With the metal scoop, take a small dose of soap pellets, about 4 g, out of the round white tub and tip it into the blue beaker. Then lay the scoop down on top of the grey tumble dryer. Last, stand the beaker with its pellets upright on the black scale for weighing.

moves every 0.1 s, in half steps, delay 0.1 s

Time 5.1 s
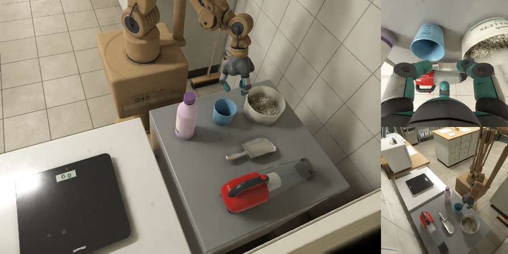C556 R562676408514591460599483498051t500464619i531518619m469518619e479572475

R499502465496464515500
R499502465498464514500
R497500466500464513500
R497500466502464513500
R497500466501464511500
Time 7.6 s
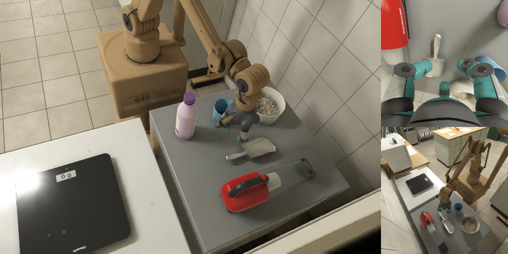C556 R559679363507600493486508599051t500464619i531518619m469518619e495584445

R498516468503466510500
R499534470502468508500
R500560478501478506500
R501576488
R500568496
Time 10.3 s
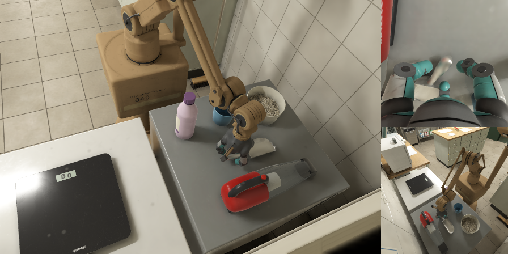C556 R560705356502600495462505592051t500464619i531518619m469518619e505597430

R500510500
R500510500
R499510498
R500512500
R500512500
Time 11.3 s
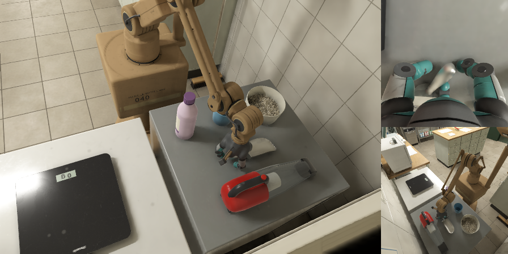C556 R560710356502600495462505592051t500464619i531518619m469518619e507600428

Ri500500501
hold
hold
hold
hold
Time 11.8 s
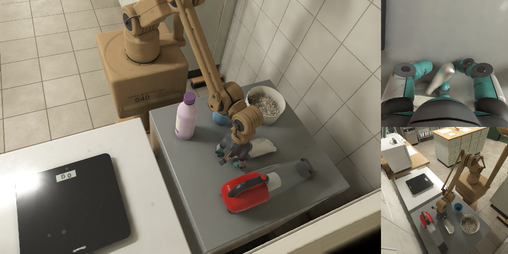C556 R560710356502600496462505592050t500464619i531518620m470518620e507600428

R497488499499498498500t500501500i499499500m501499500
R496476500t500504500i496497500m504498500
R496480500t500508500i493496500m507496500
Rt500510500i491495500m509495500
Rt500511500i489494500m510494500
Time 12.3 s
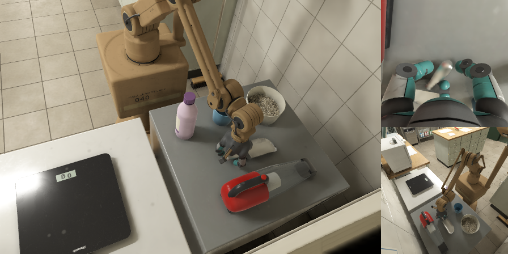C556 R560707356502600495461505592041t500469619i527516620m473515620e505598430

Rt500512500i488493502m512493502
Rt500506499i488493500m511494500
Rt500506495i489493490m509495491
Rt500512489i483490480m515492482
Rt500516488i485491481m514492483
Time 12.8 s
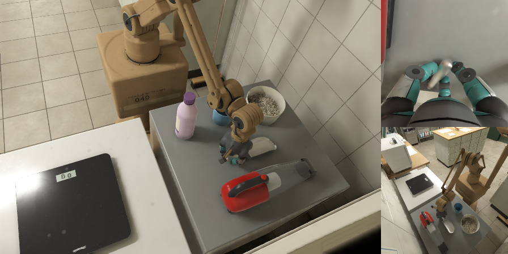C556 R560707356503600495461505592025t500474622i519511623m483510623e505598430

Ri491494489m508495490
Rt500516491i496497496m503497497
Rt500516490i498497498m501497498
Ri498496498m501497499
Ri498495497m501496498
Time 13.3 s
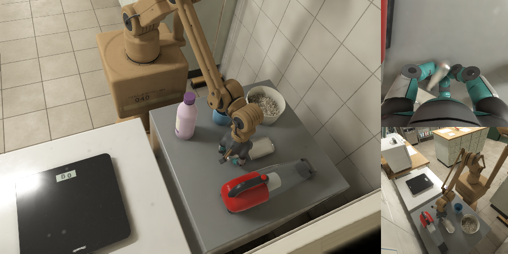C556 R560707356502600495461505592018t500472620i513508614m487507614e506598430

Rt500517489i498495497m501496498
R500494500i498494498m500495499
R500478500i499494498m500495499
R499460503498498501500i499494498m500495499
R500438504i500494497m500494498
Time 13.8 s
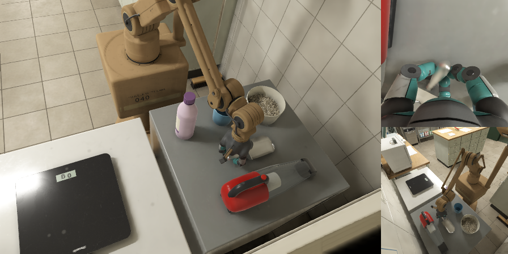C556 R560704356502600495461505592018t500472620i513508615m487508615e504596431

R501420506497498504500t500518489i500493498m499494498
R505412515494496510500i501493498m499494498
R513412527490490516500i501493499m498493499
R518420538486486522500t500518488i501493499m498493499
R521428543484486526500i502493499m498493499
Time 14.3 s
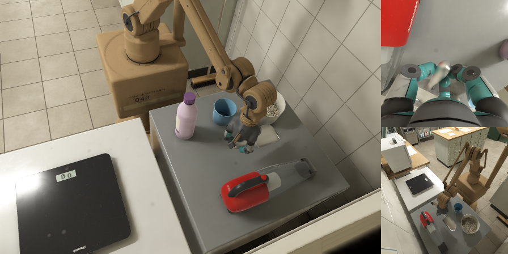C556 R562684360494599489455507589018t500472619i514508614m487508614e502588442

R522434545483486528500i502493499m497493499
R522436545483484528500i502493499m497493500
R520442546480484528500t500518488i503492499m497493500
R521446548479486526500i503492499m497493500
R524454549476488525500i503492499m497493499
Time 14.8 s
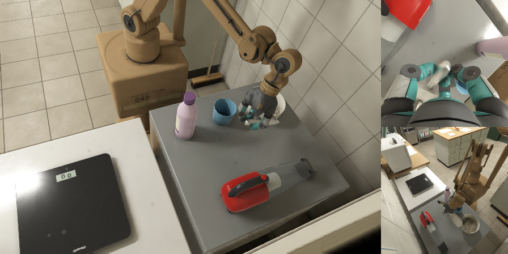C556 R567667371472591471442508581019t500473619i514508615m486508615e503584453

R524460549476488523500t500518488i502492499m498492499
R524466549473488522500i502492499m498492499
R522470549472488520500i502492499m498492499
R524476549472490520500i502492499m498492499
R524480549469490519500i502492499m498492499
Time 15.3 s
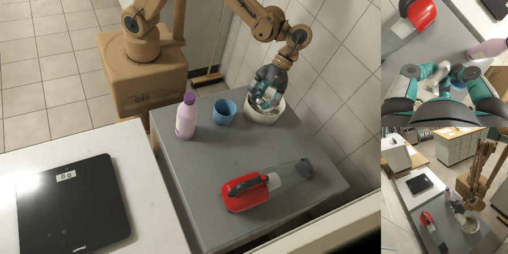C556 R573658384459575447431514572019t500473619i514508615m486508615e506582461

R524480549469490519500i502492499m498492499
R522480549469490519500i502492499m498492499
R521480548471490518500i502492499m498492499
R523480547471490518500i502492499m498492499
R521480548471490518500i502492499m498492499
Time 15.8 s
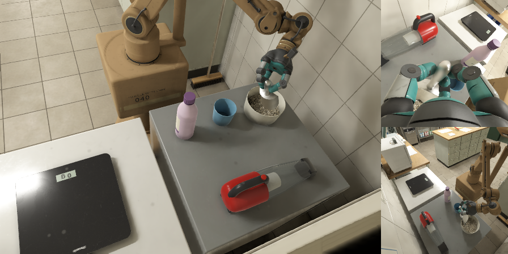C556 R580652396455549426422519560019t500473619i514508615m486508615e512584468

R523480547469490519500i502492499m498492499
R523480547469490519500i502492499m498492499
R521482548471492518500i502492499m498492499
R520482546471492518500i502492499m498492499
R518482542473492518500i502492499m498492499
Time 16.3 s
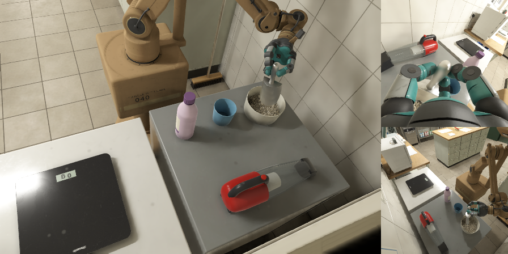C556 R585648407456523413415520549019t500473619i514508615m486508615e517586472

R516486532480494514500i502492499m498492499
R510490522486496509500i502492499m497492499
Ri502492498m497492498
R499498503i502492498m497492498
Ri502492498m497492499
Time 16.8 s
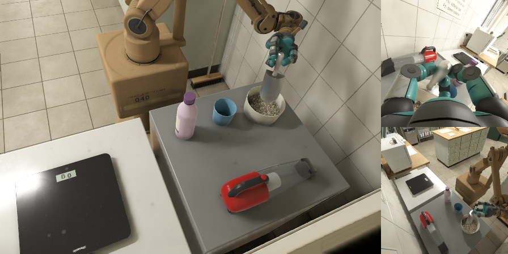C556 R589645415459504409411518541019t500473619i514508615m486508615e521589475

Ri502492499m497493500
R500502500i502492499m497493500
R503518505496502502500i502492499m498492499
R505536511492504502500i502492499m498492499
R509554518489506501500i502492499m498492499
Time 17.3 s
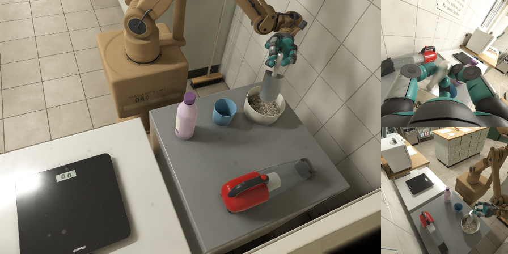C556 R589647416458502409411518542019t500473619i514508615m486508615e525592475

R508562521489506501500i502492499m498492500
R505556520491504500500i502492498m498492499
R505542515i502492498m498492499
R504528513i502492499m498492499
R508516512502502499500i502492499m498493499
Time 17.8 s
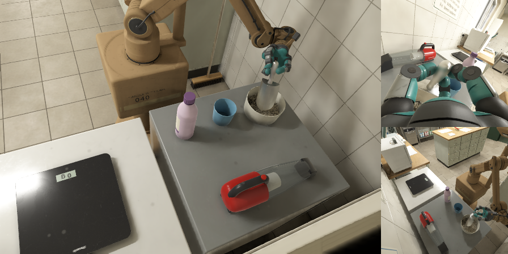C556 R591660420455495411412520543019t500473619i515508615m486508615e534601476

R510510511504502500500i502492499m498493499
R512506510506500499500i502492499m498492499
R511504508506500499500i502492499m498492499
R509502505506500499500i502492499m498492499
R505502497509500500500i502492499m498492499
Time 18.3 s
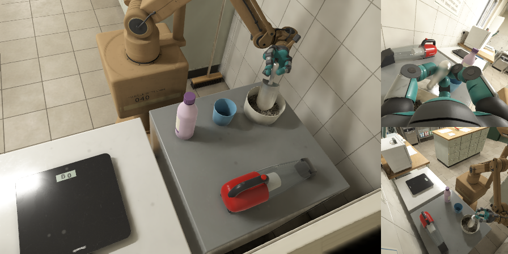C556 R593663423454499411413519545019t500473619i514508615m486508615e536602477

R501500493513500498500i502492499m498492499
R499498489513500498500i502492499m498492499
R497496486512500497500i502492499m498492499
R497496486512500497500i502492499m498492499
R497496486513500498500i502492499m498492499
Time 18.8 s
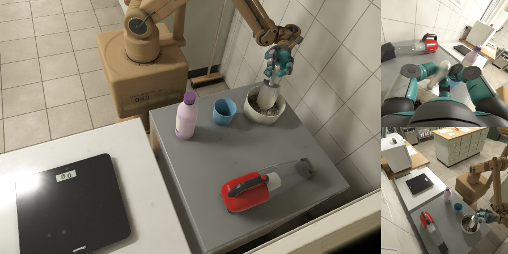C556 R594663421454508411413516546019t500473619i514508615m486508615e534600476

R497496486513500498500i502492499m498492499
R497494484514502497500i502492499m498492499
R497494484514502497500i502492499m498492499
R495496485512502497500i502492499m498492499
R495494485512502497500i502492499m498492499
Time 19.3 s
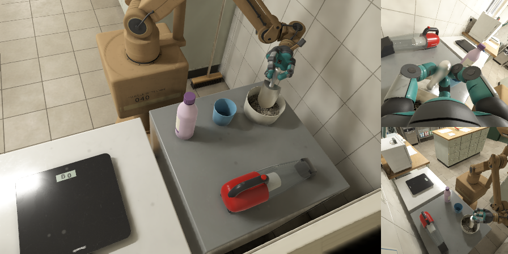C556 R593662416453520414414511549019t500473619i514508615m486508615e530596474

R491494482515504495500i502492498m498492498
R487490477518508491500i502492498m498492498
R481488476519512489500i502492499m498492499
R478486473521512488500i502492499m498492499
R478486473521512488500i502492499m498492499
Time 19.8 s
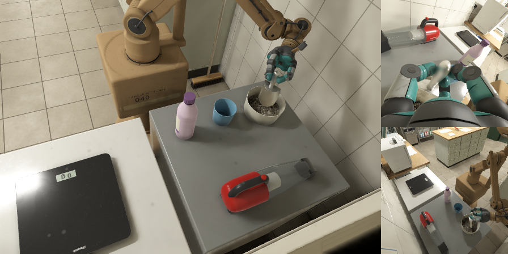C556 R590660411450536421418509557019t500473619i514508615m486508615e524592470

R476486474522512485500i502492499m498492499
R475486476521512483500i502492499m498492499
R469486477522512481500i502492499m498492499
R465486479523512478500i502492499m498492499
R462486481522512476500i502492499m498492499
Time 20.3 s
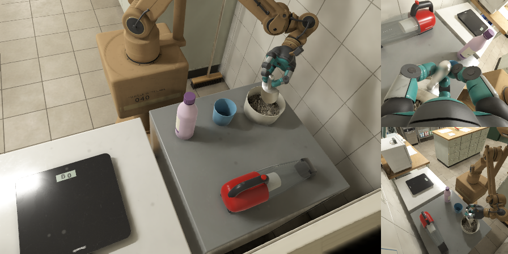C556 R583657404449557436426509567019t500473619i514508615m486508615e515586467

R462484481522512476500i502492499m498492499
R463484483520512477500i502492499m498492499
R465486484518510478500i502492499m498492499
R472490489515508481500i502492499m498492499
R481492494512506488500i502492498m498492498
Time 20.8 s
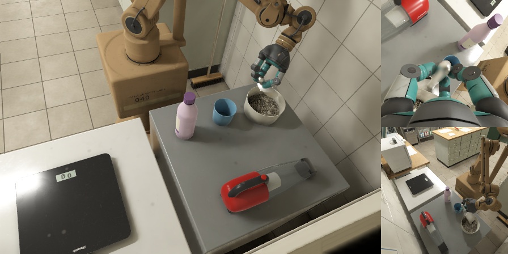C556 R574654400457577453436510576019t500473619i514508615m486508615e502579466

R491496495i502492499m498492498
R497498499501500497500i502492499m498492498
Ri502492499m498492499
Ri502492499m498492499
Ri502492499m498492499
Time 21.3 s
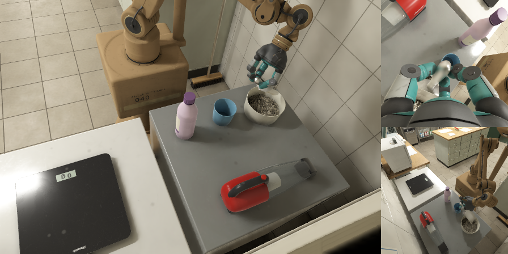C556 R572653399460580456437510577019t500473619i514508615m486508615e501579466

Ri502492499m498492499
Ri502492499m498492498
Ri502492499m498492498
Ri502492499m498492499
Ri502492499m498492499
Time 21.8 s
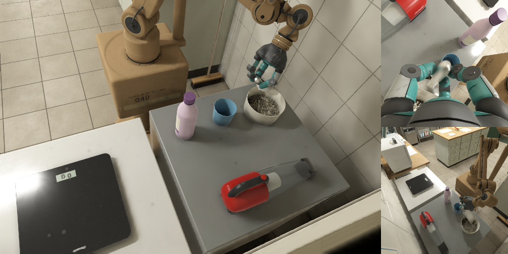C556 R572654399459580456437510577019t500473619i514508615m486508615e501579466

Ri502492499m498492499
Ri502492499m498492499
Ri502492499m498492499
Ri502492499m498492499
R497498499i502492499m498492498
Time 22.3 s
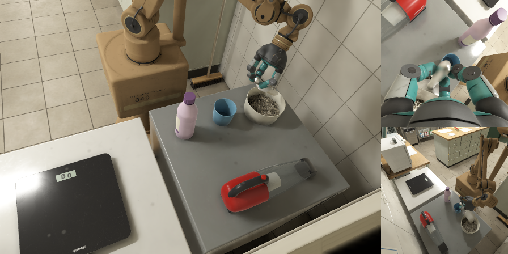C556 R572654399459580456437510577019t500473619i514508615m486508615e501579466

R482494495497500504500i502492499m498492498
R462490490495498507500i502492499m498492499
R439486485492498511500i502492499m498492499
R423482479489496514500i502492499m498492499
R415480477487496515500i502492499m498492499
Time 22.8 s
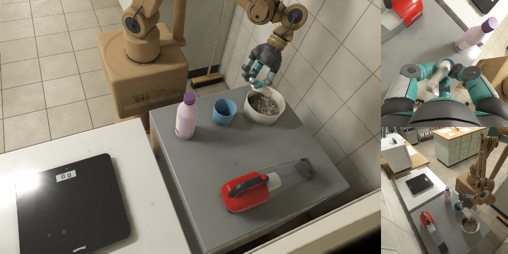C556 R563651397455576452436510576019t500473619i514508615m486508615e495576468

R413480478486496518500i502492499m498492499
R413480478486496518500i502492499m498492499
R418480478486496518500i502492498m498492498
R441482489483494519500i502492498m498492498
R475486503477492522500i502492499m498492498
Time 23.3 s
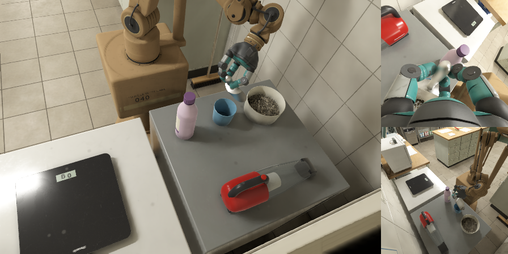C556 R541647391447562442431509572019t500473619i514508615m486508615e484573472

R505492515475490521500i502492499m498492499
R519496522473488522500i502492499m498492499
R525498528472490520500i502492499m498492499
R527500533471490518500i502492499m498492499
R526502536468492518500i502492499m498492499
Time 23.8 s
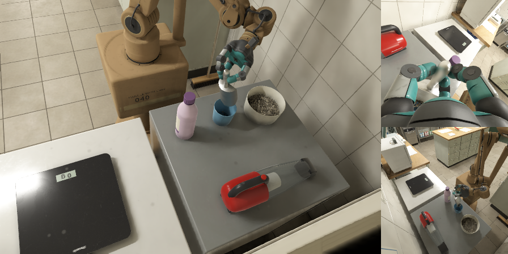C556 R544645396444536425423511563019t500473619i515508615m486508615e491574472

R523504538466494517500i502492499m498492499
R518508542465496515500i502492499m498492499
R514512547466498512500i502492499m498492499
R510512548465498510500i502492499m498492499
R508514547464500509500i502492499m498492499
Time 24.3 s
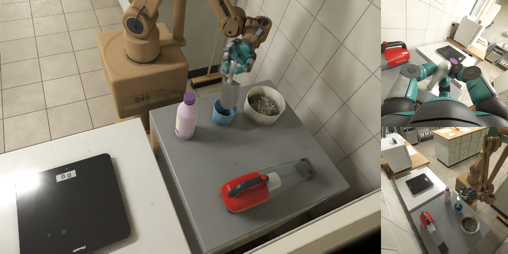C556 R549647407445503417418518555019t500473619i515508615m486508615e505580472

R506518548463500507500i502492499m498492499
R506520548463500507500i502492499m498492499
R505522547463498507500i502492498m498492499
R503524543466498503500i502492498m498492499
R502520532474498501500i502492498m498492499
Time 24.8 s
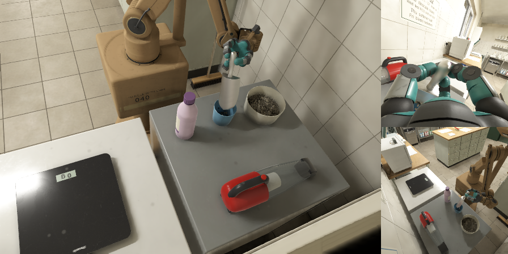C556 R550652419448472420416530545019t500473619i515508615m486508615e523591473

R500514522481500502500i502492499m498492499
R499506512i502492499m498492499
Ri502492499m498492499
Ri501492498m498492499
Ri501492498m498492499
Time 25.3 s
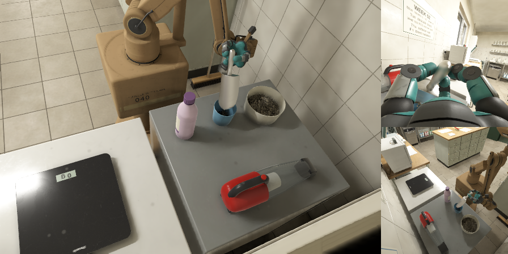C556 R551654424448463423415533541019t500473619i515509615m486508615e528595473

Ri501492498m498492499
Ri501492498m498492499
Ri501492498m498492499
Ri501492498m498492499
R499498498i501492498m498492499
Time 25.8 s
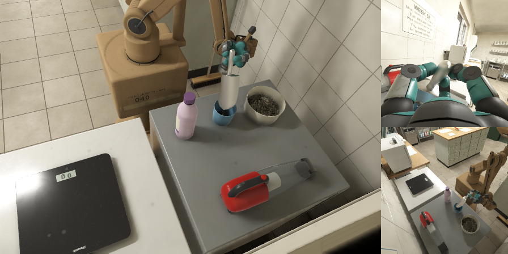C556 R551654424448463423415533541019t500473619i515508615m486508615e528595473

R499490489506500499500i501492498m498492499
R499480480514502497500i501492498m498492499
R497470470525502497500i501492498m498492499
R497464462531502496500i501492498m498492499
R494462456535502494500i501492498m498492499
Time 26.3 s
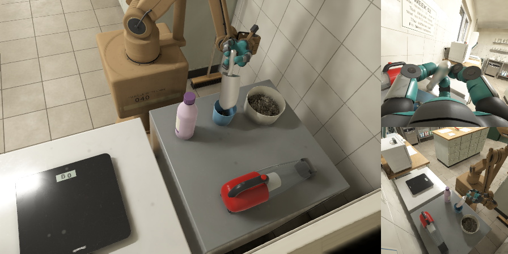C556 R551650419447474419416529546019t500473619i515508615m486508615e517586473

R492466453535502490500i501492499m498492499
R491472449534502488500i502492499m498492499
R488476448532502484500i501492498m498492499
R488480448533500482500i501492498m498492499
R488484452533500482500i501492498m498492499
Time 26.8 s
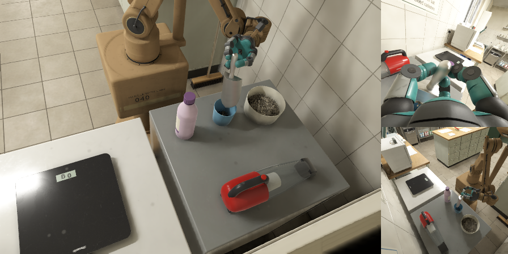C556 R548643406443506418420522556019t500473619i515508615m486508615e498577472

R493492459531500481500i502492499m498492499
R498498468530502479500i502492499m498492499
R503506479532502478500i502492499m498492499
R507512488529502477500i501492498m498492498
R513518496528504475500i501492498m498492498
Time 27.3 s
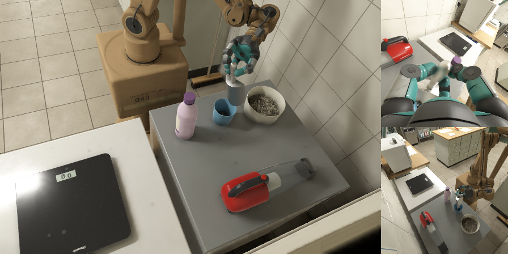C556 R547642397446536424425519563019t500473619i515508615m486508615e490574473

R515522499528504475500i501492498m498492498
R516526501528504475500i502492498m498492499
R515528504527506473500i502492498m498492499
R515530504527506473500i502492499m498492499
R515532504527506473500i502492499m498492499
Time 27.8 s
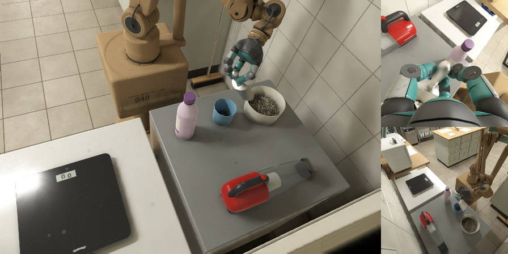C556 R552650397455567441433518572020t500473619i515508615m486508615e487573472

R514536502525508474500i502492499m498492499
R516540501524508473500i502492499m498492499
R516544501524508473500i502492499m498492499
R513546500524510473500i502492499m499492499
R513548500524510471500i502492499m499492499
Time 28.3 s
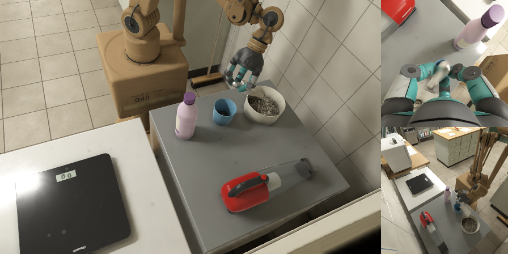C556 R556661398470587461442516580020t500473619i515509615m486508615e487574469

R514548502524510471500i502492499m499492498
R512546503523510473500i502492499m499492498
R512540501520508477500i502492499m499492498
R509530500515506481500i502492499m498492498
R505518502509504487500i502492499m499492498
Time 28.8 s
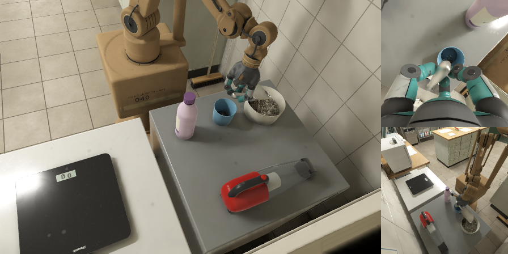C556 R559672398487597479452512587019t500473619i515508615m486508615e489575466

R501508502i502492499m499492498
Ri502492499m499492499
R500498500502500499500i502492498m499492498
Ri502492499m499492498
Ri502492499m499492498
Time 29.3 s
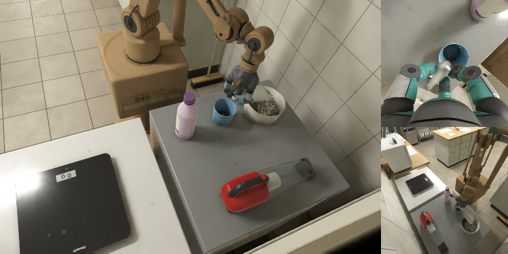C556 R560675398492598484455511588019t500473619i515508615m486508615e489575465

Ri502492499m499492498
Ri502492499m499492498
Ri502492499m499492498
R501498502498500501500i502492499m499492498
R508492503494498505500i502492499m499492498
R515486504486494513500i502492499m499492498
R525480506480490519500i502492499m499492498
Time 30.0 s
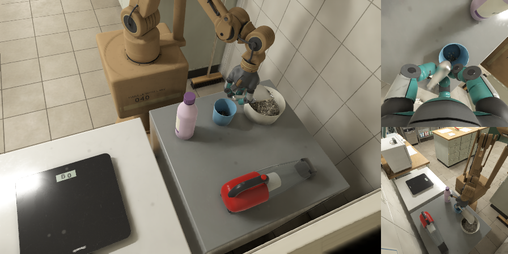C556 R561674398490598481453512588019t500473619i515509615m486508615e490575465

R530476507475490521500i502492499m499492498
R533474508474490524500i502492499m499492498
R533474508472488525500i502492499m499492498
R533474508472488525500i502492499m499492498
R533474508472488525500i502492499m499492498
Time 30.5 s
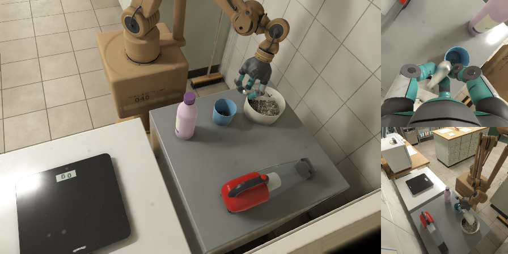C556 R569667400473586458441520578019t500473619i515509615m486508615e498577467

R532474507473488527500i502492499m499492498
R532474507473488527500i502492499m499492498
R532474507472488525500i502492499m499492498
R533474508472488525500i502492498m499492498
R533474508472488525500i502492498m499492498
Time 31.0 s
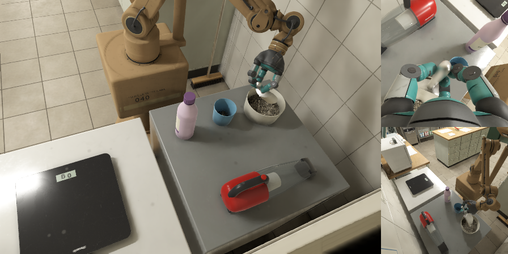C556 R578660401461565435429523566019t500473619i515509615m486508615e508582468

R532474507472488525500i502492499m499492498
R530474507472490525500i502492499m498492498
R530474507473490527500i502492499m498492498
R532476507473488527500i502492499m498492499
R531480509472488525500i502492499m498492499
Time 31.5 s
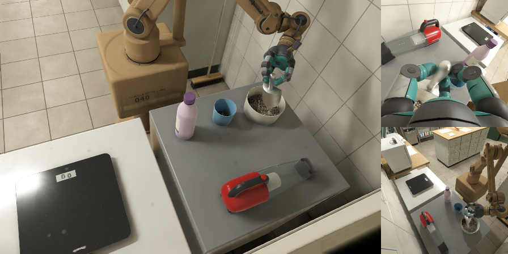C556 R586654403456537418417519553020t500473619i515509615m486508615e518588470

R527486514472490520500i501492499m499492499
R520500519471494518500i501492499m499492499
R515514526471498514500i501492498m499492498
R510526531473500509500i501492498m499492498
R506532530476500505500i501492498m498492498
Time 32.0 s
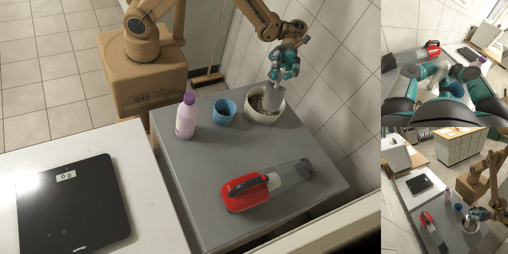C556 R592653408458508410411517543019t500473619i515508615m486508615e529596472

R503532525482500504500i502492498m498492498
R507530519i502492499m498492499
R509524514i501492499m498492499
R508516512502500499500i501492499m498492499
R508510512504500498500i501492498m498492498
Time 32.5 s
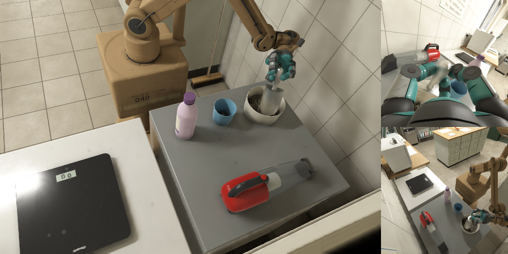C556 R594661414458497409411519541020t500473619i515509615m486508615e535602473

R508506512506500499500i501492498m498492499
R509504509508500498500i501492498m498492499
R506502504508500498500i501492498m498492499
R503500496510502497500i501492498m499492498
R499498489512502497500i502492498m499492498
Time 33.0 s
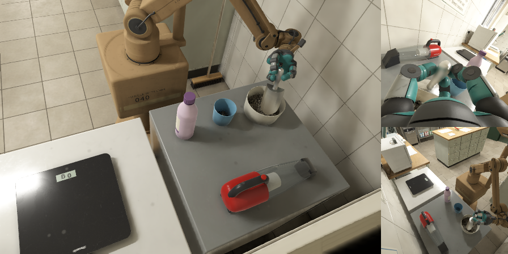C556 R596663416458502409411518542020t500473619i515508615m486508615e535602474

R497498486514500497500i502492499m499492499
R495496485514500497500i502492499m498492499
R495496485512500497500i501492499m498492499
R497496484512500497500i501492498m499492498
R497496484513500498500i501492498m499492498
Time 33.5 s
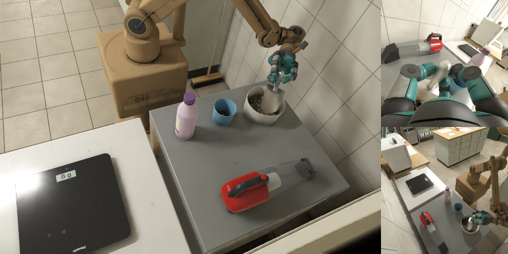C556 R596662412457514411412515545020t500473619i515509615m486508615e531598472

R497496484514502497500i501492498m499492498
R495494485513502496500i501492498m498492498
R491492482515504495500i501492499m498492499
R490490478517506494500i502492499m498492499
R486490476520510490500i501492499m498492499
